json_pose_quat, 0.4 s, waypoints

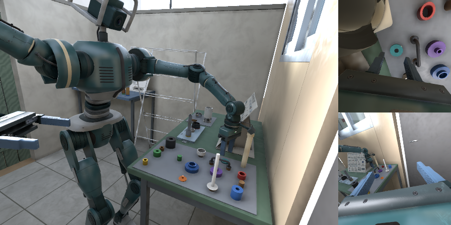R 320 -362 264, 82 57 -4, 57 -82 0, 110. L 593 234 53, 0 -2 -100, -29 -96 2, 51. Base. Camera 761 -513 458, -53 79 -31, 81 58 7
{"right": {"position": [0.320, -0.362, 0.264], "rotation": [0.207, -0.687, -0.216, -0.662], "gripper": 0.110}, "left": {"position": [0.593, 0.234, 0.053], "rotation": [0.010, 0.989, -0.146, 0.002], "gripper": 0.051}, "base": [0.000, 0.000, 0.000]}

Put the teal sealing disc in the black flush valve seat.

{"left": {"position": [0.598, 0.227, 0.008], "rotation": [0.010, 0.990, -0.142, 0.001]}}
